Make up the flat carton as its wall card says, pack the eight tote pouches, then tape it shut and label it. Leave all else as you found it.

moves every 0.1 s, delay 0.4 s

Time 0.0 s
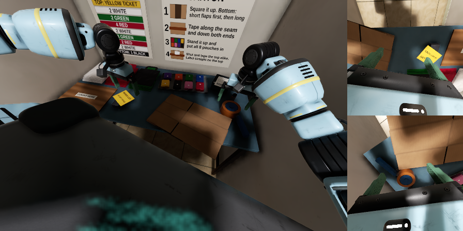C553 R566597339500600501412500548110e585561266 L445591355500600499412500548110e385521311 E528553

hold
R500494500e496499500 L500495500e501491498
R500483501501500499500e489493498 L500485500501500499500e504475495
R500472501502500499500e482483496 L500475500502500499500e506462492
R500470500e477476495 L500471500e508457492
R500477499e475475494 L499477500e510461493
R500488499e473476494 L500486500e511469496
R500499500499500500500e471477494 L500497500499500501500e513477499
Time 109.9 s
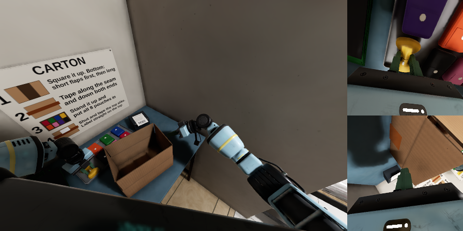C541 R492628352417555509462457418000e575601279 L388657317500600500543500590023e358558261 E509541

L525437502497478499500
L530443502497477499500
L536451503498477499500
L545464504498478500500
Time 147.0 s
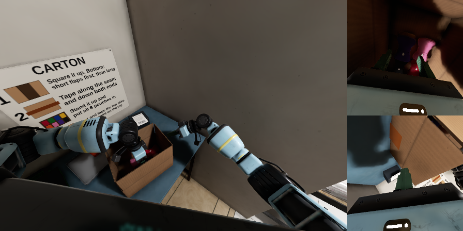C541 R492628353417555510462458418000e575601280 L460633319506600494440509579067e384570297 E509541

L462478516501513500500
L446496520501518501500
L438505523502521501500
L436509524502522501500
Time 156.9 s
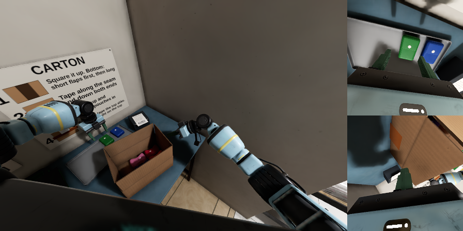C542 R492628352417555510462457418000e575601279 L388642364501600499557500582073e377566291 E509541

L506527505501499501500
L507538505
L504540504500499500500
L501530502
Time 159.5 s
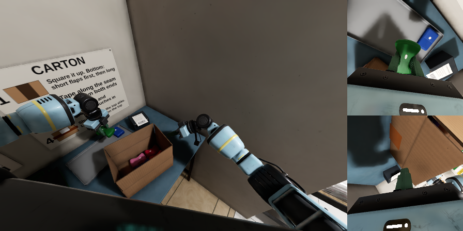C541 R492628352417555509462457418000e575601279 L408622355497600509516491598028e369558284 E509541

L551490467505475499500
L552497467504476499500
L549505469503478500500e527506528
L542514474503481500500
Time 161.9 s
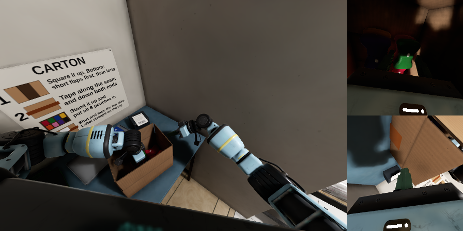C541 R492628352417555510462457418000e575601279 L451650331485597520441476577068e388576297 E509541

L507450494
L508438494
L507437494e499474508
L507437496e501472509
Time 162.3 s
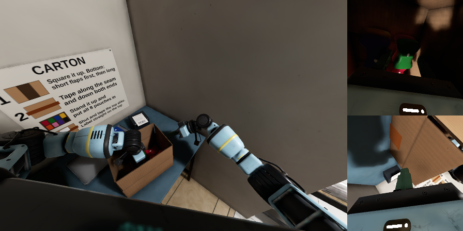C541 R492628352417555509462457418000e575601279 L451646330485597519441476577068e387574297 E509541

L505440500499500500505e502473508
L495456512498505502500
L482475525497511505500
L470493539496516507500
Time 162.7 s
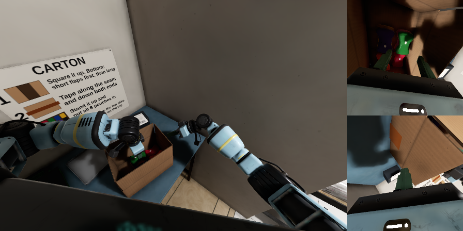C541 R492628352417555509462457418000e575601279 L454619327485597520441475577068e386564300 E509541

L464504547495520508500
L461512549495522509500
L460515547496523510500
L459521543496523510500
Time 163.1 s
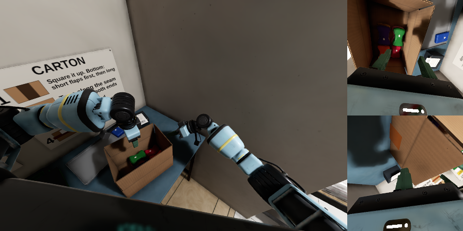C541 R492628352417555510462457418000e575601279 L450606334483597519451475584073e385557300 E509541

L459526541495523510500
L459533538495524510500e504505503
L460537535495525510500e506506504
L460538533495525511500
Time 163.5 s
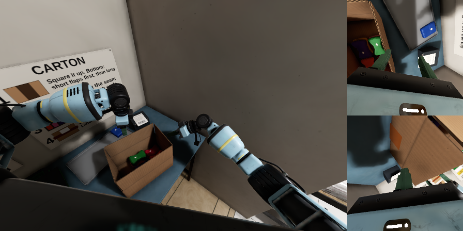C541 R492628352417555510462457418000e575601279 L434611355476596518484478596073e384557300 E509541

L460538533495525511500
L460540533495525511500
L463537531495523510500
L477523519497515506500
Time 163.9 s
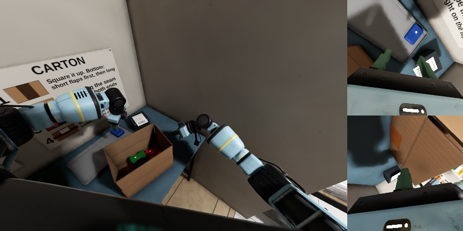C541 R492628352417555510462458418000e575601279 L417625371470593519521487597073e387560301 E509541

L492508507500506502500
hold
hold
hold
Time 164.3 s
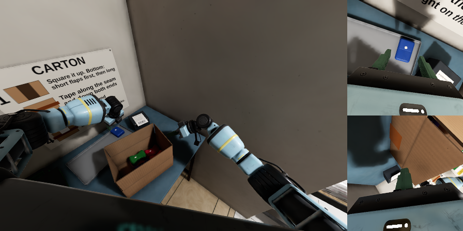C541 R492628352417555510462457418000e575601279 L401641384464590522552500585073e393566304 E509541

hold
L500501500
L500501500
hold
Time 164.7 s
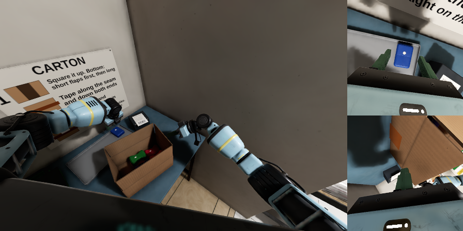C541 R492628352417555510462458418000e575601279 L401641385464590524554500584073e393566304 E509541

hold
L500514501
L500528501500499501500
L500535500
L500531500500500500470
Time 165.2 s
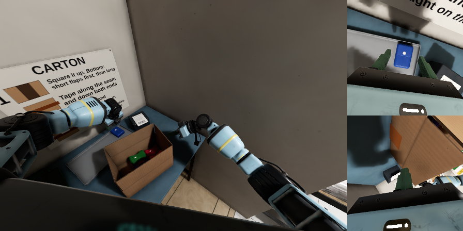C541 R492628352417555510462457418000e575601279 L400642385464590524554500584073e393566304 E509541

L498519497500500500500
L497508494
L497506496
L498511497500500500497
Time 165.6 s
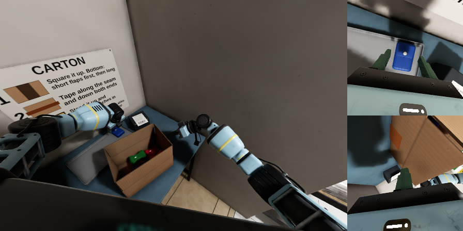C541 R492628352417555509462457418000e575601279 L400653385463590523554500584073e398573305 E509541

L500508499500500500490
hold
L499503499500500500509
L499503499500500500492
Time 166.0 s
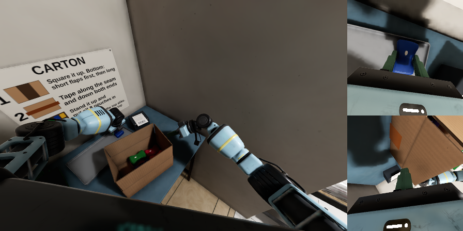C541 R492628352417555510462458418000e575601280 L400658384463590524554500584040e399575305 E509541

L499502499499500500490
L500501500499500500490
L500501500
hold
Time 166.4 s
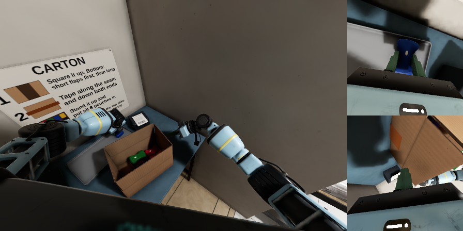C541 R492628352417555510462457418000e575601279 L400659384463590524554500584041e398575305 E509541

hold
L502480502500499499500e493486501
L507458502500497499503e486475501
L515448495502492497500e481472497
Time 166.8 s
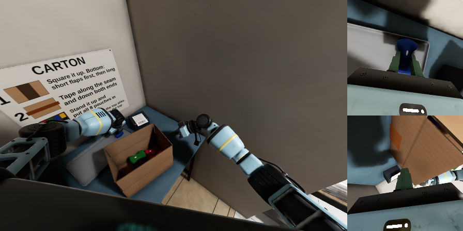C541 R492628352417555510462457418000e575601279 L400659384463590524554500584025e398575305 E509541

L525451483503486494497e481476493
L531452476505481492500e481478492
L536453471505478491500e484481492
L538456468505477490500e487484494
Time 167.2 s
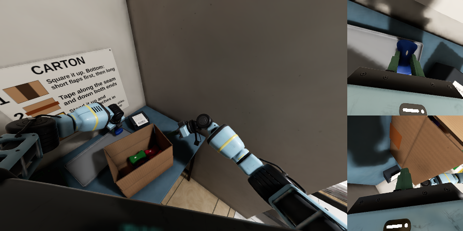C541 R492628352417555510462457418000e575601279 L404643381464590522547497588029e393567304 E509541

L539454469505477490500
L540458467505477490500
L541463466505476490500
L544471464505476490500
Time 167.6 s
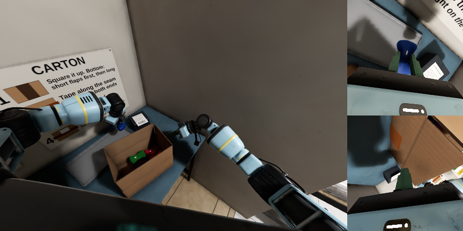C541 R492628352417555509462457418000e575601279 L417625371469593520520486597026e386559301 E509541

L547479462505477490500
L550489459504478490500e510500508
L551497459504478491500
L549505464504479492500
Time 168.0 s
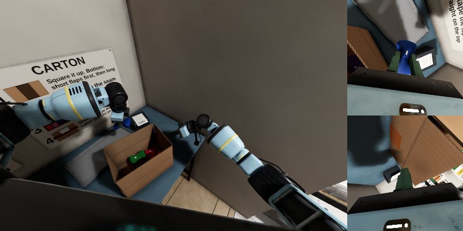C541 R492628352417555510462457418000e575601279 L434609356476595518484478596026e385555300 E509541

L545514473503483493500
L537528491502488495500
L528541507501493497500
L520550516
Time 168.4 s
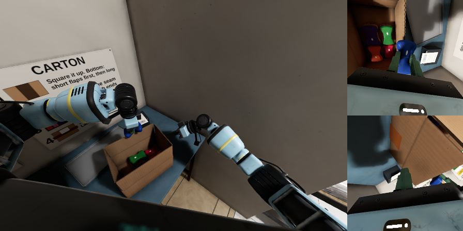C541 R492628352417555510462457418000e575601279 L454607339482597519452475584026e390557304 E509541

L513553518501500499500e518522503
L505554514e512521499
L500552509e508521496
L498544505e505519496
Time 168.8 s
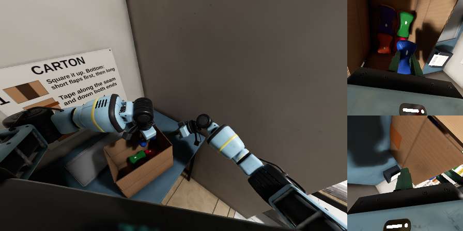C541 R492628352417555510462457418000e575601279 L467623339484597518441476577026e401567308 E509541

L498533503e504514497
L498518501
hold
hold
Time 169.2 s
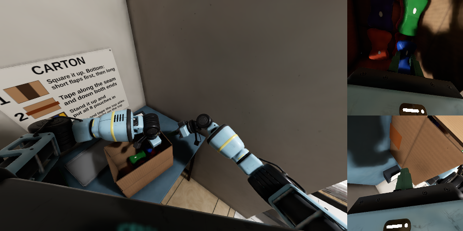C541 R492628352417555510462457418000e575601279 L469644344485597519441476577026e406576308 E509541

L500501499
hold
L500500500
hold
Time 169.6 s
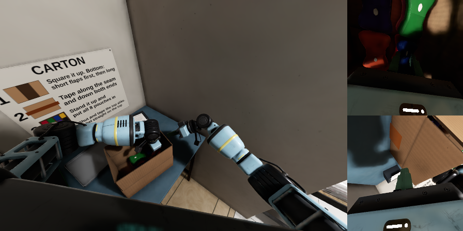C541 R492628352417555510462458418000e575601279 L468649344485597519441476577026e406577307 E509541

L500499500
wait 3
L500500500500500500540
L500500500500500500540
L500500500500500500539
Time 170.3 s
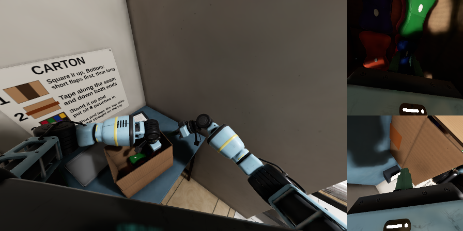C541 R492628352417555510462457418000e575601279 L469649344485597519441476577026e406577307 E509541

hold
hold
hold
L501485498
L505457494
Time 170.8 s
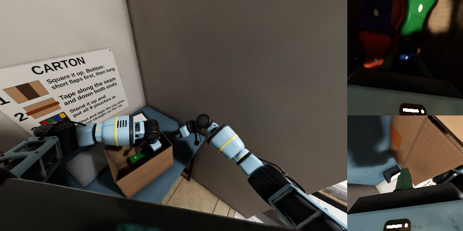C541 R492628352417555510462457418000e575601279 L469649344485597519441476577065e406577307 E509541

L505437491
L503432489
L498432487e492468504
L494432487e491466503
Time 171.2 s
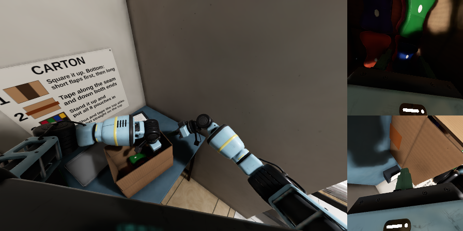C541 R492628352417555509462457418000e575601279 L469644343485597519441476577068e405574308 E509541

L494447489e493474501
L497475494
hold
L500500500
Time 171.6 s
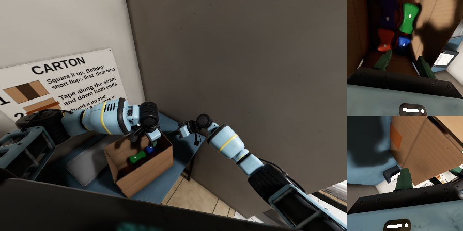C541 R492628352417555510462458418000e575601279 L469611338486597520441475577068e401561310 E509541

hold
R503494501500502498540 L498501500496494498500
R508484502498506495540e514490504 L495503502489485493500
R511477503497508492540 L492502504484479490500
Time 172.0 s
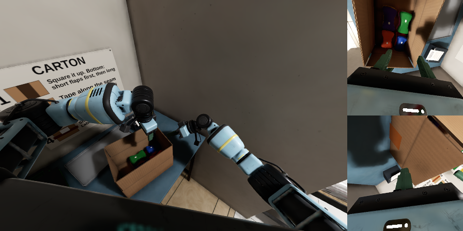C541 R492628352417555509462457418000e575601279 L468605336485597520441475577068e400558310 E509541

R512476503497508491532 L491499506482477489500
R512478502496508492500 L490497508482476490500
R512478503496509492500 L489493510483477490500
R513479503497509492500 L489491511483477490500
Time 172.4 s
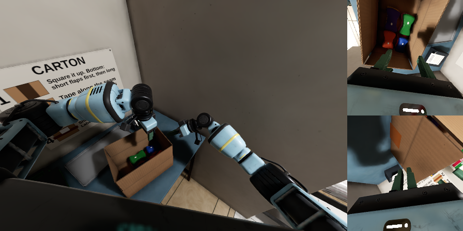C541 R494624353420559513456458421025e580597281 L466606337489599507430487570068e398560309 E509541

R513480502497508492500 L489489513483477489500
R513482502496508491500 L489488514483476489500
R512483503496508491500 L488487515483477490500
R512485502497508492500 L488487515483477490500
